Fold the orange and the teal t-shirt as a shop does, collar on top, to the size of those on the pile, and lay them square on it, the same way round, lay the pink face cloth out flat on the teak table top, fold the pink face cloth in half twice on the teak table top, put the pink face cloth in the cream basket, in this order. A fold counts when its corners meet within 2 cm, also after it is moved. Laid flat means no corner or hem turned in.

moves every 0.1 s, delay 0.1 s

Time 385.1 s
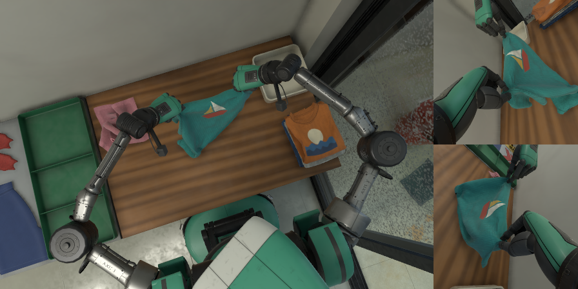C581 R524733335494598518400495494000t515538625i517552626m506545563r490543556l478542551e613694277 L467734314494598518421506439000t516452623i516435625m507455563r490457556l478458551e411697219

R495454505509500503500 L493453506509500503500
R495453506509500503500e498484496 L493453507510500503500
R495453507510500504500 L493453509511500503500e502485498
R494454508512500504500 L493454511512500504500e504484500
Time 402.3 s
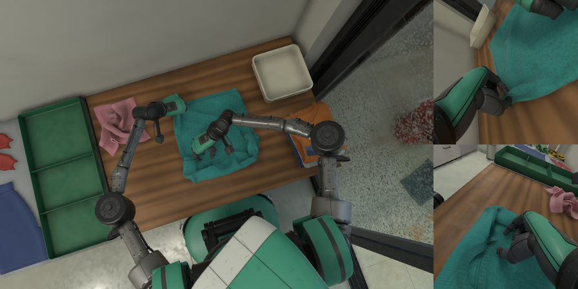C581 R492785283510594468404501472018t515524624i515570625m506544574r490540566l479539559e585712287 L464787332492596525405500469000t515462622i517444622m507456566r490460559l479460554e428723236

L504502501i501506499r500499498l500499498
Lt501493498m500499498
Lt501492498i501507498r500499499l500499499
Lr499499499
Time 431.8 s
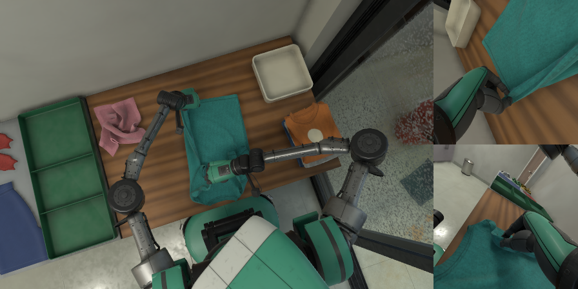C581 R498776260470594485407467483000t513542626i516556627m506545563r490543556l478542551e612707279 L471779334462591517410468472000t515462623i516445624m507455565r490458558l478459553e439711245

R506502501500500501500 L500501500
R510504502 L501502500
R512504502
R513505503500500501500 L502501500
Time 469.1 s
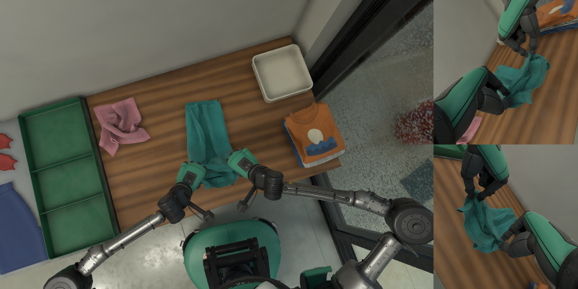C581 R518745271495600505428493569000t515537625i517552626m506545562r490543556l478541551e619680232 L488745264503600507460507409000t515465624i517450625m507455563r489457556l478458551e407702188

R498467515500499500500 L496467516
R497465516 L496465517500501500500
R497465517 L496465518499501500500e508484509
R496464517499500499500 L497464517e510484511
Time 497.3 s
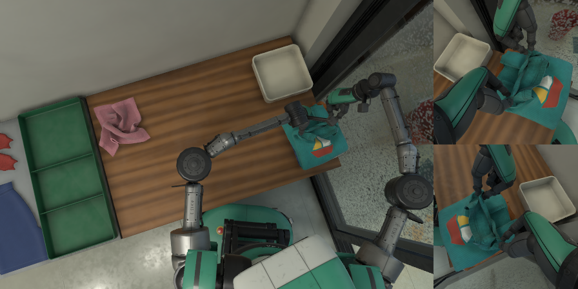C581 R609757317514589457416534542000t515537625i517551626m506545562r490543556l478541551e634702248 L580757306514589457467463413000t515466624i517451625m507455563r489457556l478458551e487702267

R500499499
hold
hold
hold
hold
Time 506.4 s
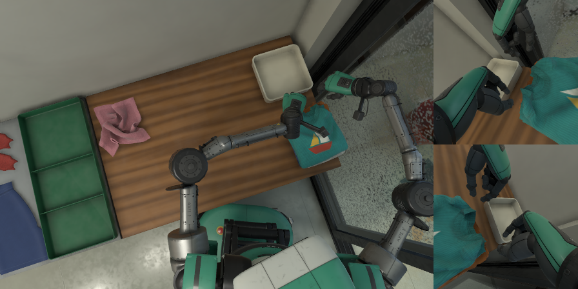C581 R602754338498600506413495549009t515529625i515564625m507543574r490540566l479540559e641705244 L574756323506600506466508406004t515467625i516440626m506456574r490460566l478461560e483695266

R504486494e507491494 L511500483501503495500
R505485492e508489493 L513500480501503494500
R506485491 L512500480500503494500
R505484490 L509500483500503494500
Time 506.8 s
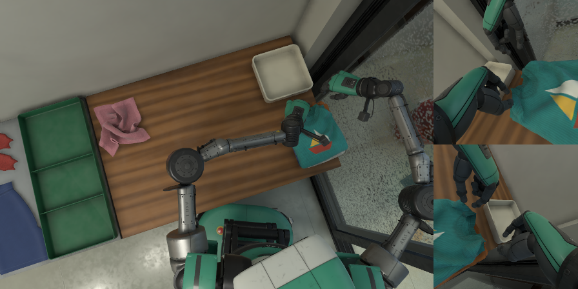C581 R604749335498600506413495549009t515529625i515564625m507543574r490540566l479540559e644702241 L578757317513599507463511408004t515467625i516440626m506456574r490460566l478461560e481696267

R504485489 L506503486501503495500
R504484488 L504509490501501496500
R504485487 L502514492e500507501
R504487487 L501518493500500498500e500507501
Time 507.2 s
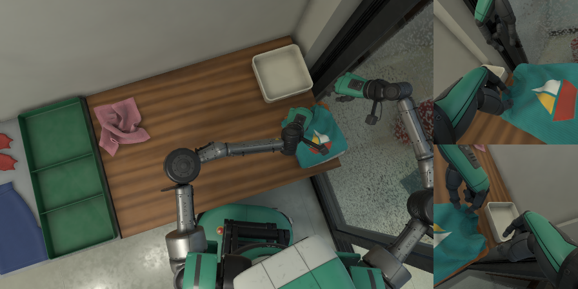C581 R605743331498600507413495549009t515529625i515564625m507543574r490540566l479540559e648699238 L581758311521598507461515409004t515467625i516440626m506456574r490460566l478461560e479698267

R505488487 L500515496501500498500
R505490488 L496510499
R504491489 L491506502
R503494489 L486503505
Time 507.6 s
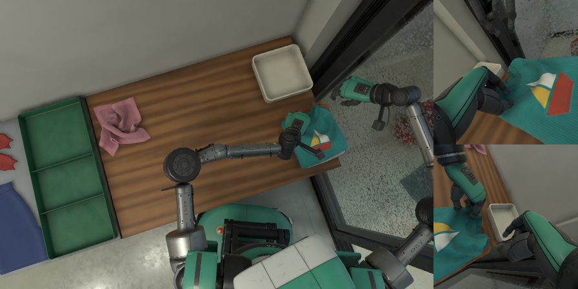C581 R607738326498600507413495549009t515529625i515564625m507543574r490540566l479540559e652697233 L581764310523597508462516409004t515467625i516440626m506456574r490460566l478461560e478701267

R502495490500500500500 L482502507
R503496491 L480501507
R502496491 L481501506
R501496491 L483501506e485497496
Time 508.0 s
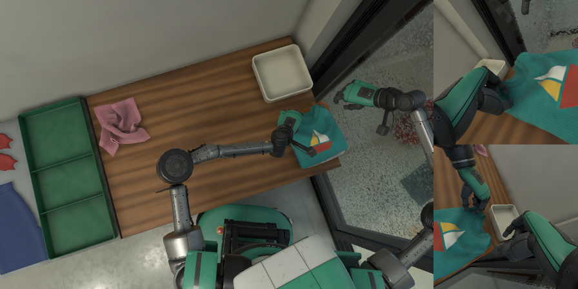C581 R609736322498600507413495549009t515529625i515564625m507543574r490540566l479540559e655697230 L574765312523597508462516409004t515467625i516440626m506456574r490460566l478461560e473702266

R500496492 L483502506e487497496
R500497493 L484501505e487497496
R499498492 L484501503
R498498492500501500500 L486497502499501502500
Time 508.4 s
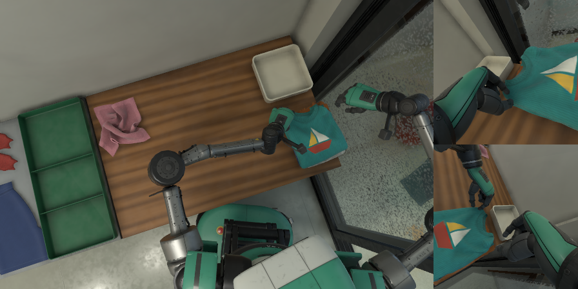C581 R609735319498600507413495549009t515529625i515564625m507543574r490540566l479540559e657696227 L567766314523597508462516409004t515467625i516440626m506456574r490460566l478461560e467701264

R498497493 L488494501498502504500
R498498493500501500500 L489490501499501505500
R497498493500501500500 L489488500499501504500
R497498493 L490486500499501504500
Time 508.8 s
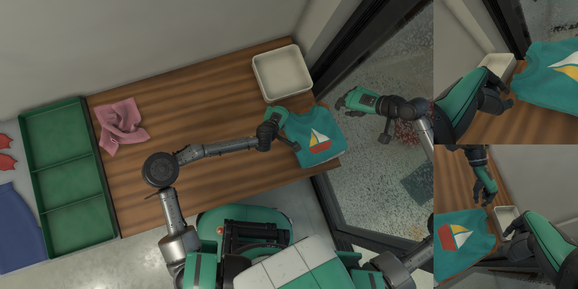C581 R608734316498600507414495550009t515529625i515564625m507543574r490540566l479540559e658696225 L562764315519598506460513409004t515467625i516440626m506456574r490460566l478461560e464699263

R496498493500501500500 L491484500499501504500
R496499494 L492484499499501504500
R497499494500501500500e502495496 L493484498499501503500
R497499495e502495495 L494485498499501503500
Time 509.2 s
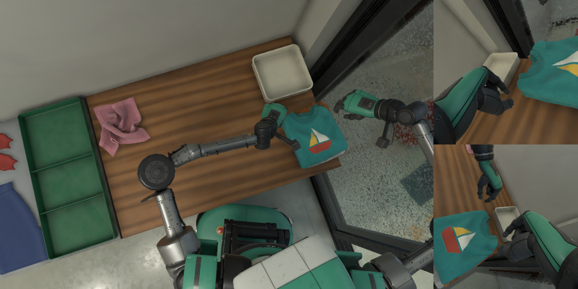C581 R607733313498600507414495551009t515529625i515564625m507543574r490540566l479540559e660696223 L558758315514599505458510410004t515467625i516440626m506456574r490460566l478461560e462694262

R497498495e502498496 L495486498499501503500
L496492499
L498497500e500495499
hold
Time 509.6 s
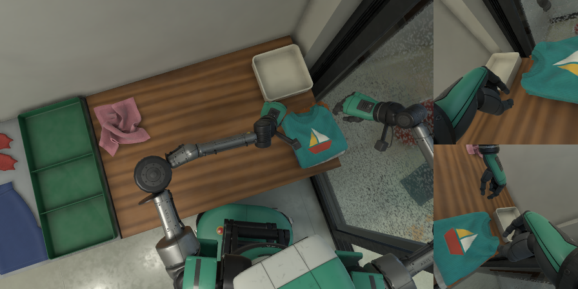C581 R606733311498600507415495552009t515529625i515564625m507543574r490540566l479540559e660695221 L556753314510599504457507410004t515467625i516440626m506456574r490460566l478461560e461691261

hold
hold
B500503503
B499511513
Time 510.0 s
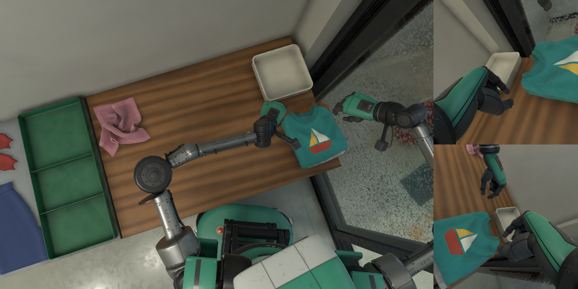C581 R606733311498600507415495552009t515529625i515564625m507543574r490540566l479540559e660695221 L556753314510599503457507410004t515467625i516440626m506456574r490460566l478461560e461691261

B498524527
B496538542
B494549553
B492556562
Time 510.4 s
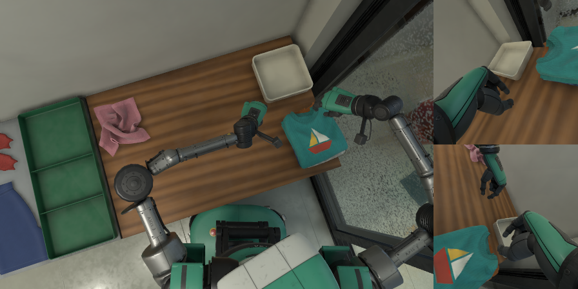C581 R584734316497600507411494545009t515529625i515564625m507543574r490540566l479540559e649695229 L534753315509600504465507407004t515467625i516440626m506456574r490460566l478461560e448691255

B491560567
R500499498500501500500 B491560569
B492558566
B493553560
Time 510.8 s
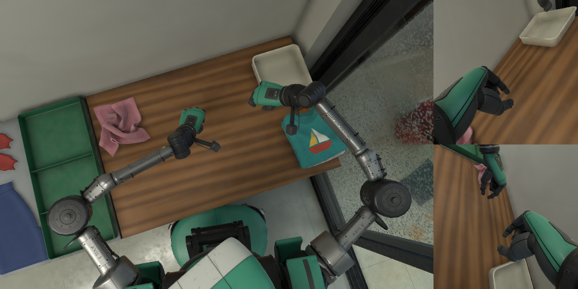C581 R532733319496600506404495528009t515529625i515564625m507543574r490540566l479540559e613695245 L483753309509599506483507402004t515467625i516440626m506456574r490460566l478461560e411691235

B495545550
B496534538
B498521524
hold
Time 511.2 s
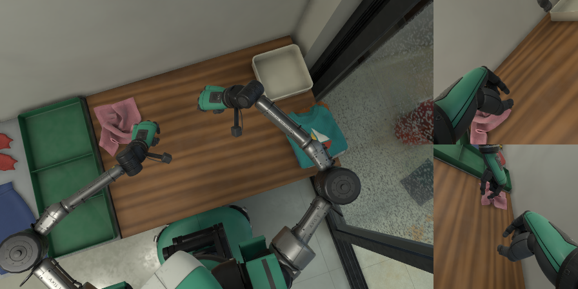C581 R495733315496600505401495515009t515530625i515564625m507543574r490540566l479540559e583695254 L448753299508599507496508400004t515467625i516440626m506456574r490460566l478461560e385691214

hold
hold
hold
hold
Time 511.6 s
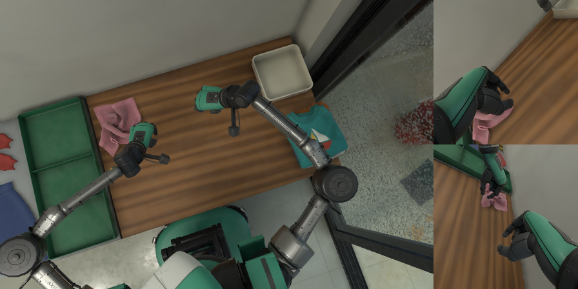C581 R495734316495600505401494514009t515530625i515564625m507543574r490540566l479540559e580695255 L448753299507599507496507400004t515467625i516440626m506456574r490460566l478461560e382691212

hold
hold
hold
R494502498t500499500i500501500 L496500498
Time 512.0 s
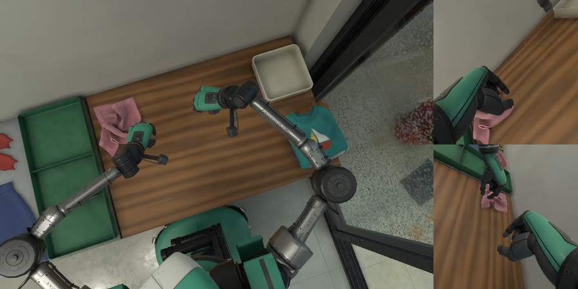C581 R494733315495600505401495514009t515530625i515564625m507543574r490540566l479540559e580695255 L447753298508599507496507400004t515467625i516440626m506456574r490460566l478461560e382691211

R485504495t500497500i500503500 L489500496499499501500t500505500i499494500
R478506493499500499500 L482500495499498501500t500507500i499493500
R475507493 L481500494498497502500
R472509492499500499500 L479502493498497502500
